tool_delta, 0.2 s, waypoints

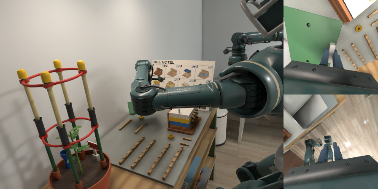R 499 372 1059, -1 100 -1, 79 1 61, 18. L -20 426 884, -2 100 0, 13 0 -99, 13. Base. Camera 566, -4 37 93, 99 11 0

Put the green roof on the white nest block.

R500500500 L552498488500501466487 B500500500
